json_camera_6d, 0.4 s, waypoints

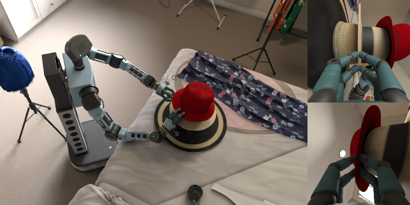R 170 60 1641, 69 -72 -7, 34 24 91, 0, tips 19 -6 129, 19 7 130, -19 5 130, -19 -7 129. L 137 -29 1816, 77 56 -30, 9 -56 -82, 0, tips 18 6 131, 19 -7 131, -19 -7 131, -19 6 130. Camera 2389, 4 -60 -80
{"right": {"position": [0.170, 0.060, 1.641], "rotation": [0.636, 0.651, -0.414, 0.342, 0.243, 0.908], "gripper": 0.000, "thumb": [0.019, -0.006, 0.129], "index": [0.019, 0.007, 0.130], "middle": [-0.019, 0.005, 0.130], "ring": [-0.019, -0.007, 0.129]}, "left": {"position": [0.137, -0.029, 1.816], "rotation": [0.631, -0.606, 0.485, 0.092, -0.562, -0.822], "gripper": 0.000, "thumb": [0.018, 0.006, 0.131], "index": [0.019, -0.007, 0.131], "middle": [-0.019, -0.007, 0.131], "ring": [-0.019, 0.006, 0.130]}}

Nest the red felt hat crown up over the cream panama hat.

{"right": {"position": [0.169, 0.066, 1.649], "rotation": [0.634, 0.653, -0.414, 0.280, 0.306, 0.910], "gripper": 0.000, "thumb": [0.018, 0.016, 0.114], "index": [0.019, -0.016, 0.118], "middle": [-0.019, -0.017, 0.117], "ring": [-0.019, 0.025, 0.103]}, "left": {"position": [0.137, -0.029, 1.816], "rotation": [0.631, -0.605, 0.485, 0.093, -0.562, -0.822], "gripper": 0.000, "thumb": [0.018, -0.014, 0.119], "index": [0.019, 0.023, 0.111], "middle": [-0.019, 0.023, 0.111], "ring": [-0.019, -0.021, 0.112]}}
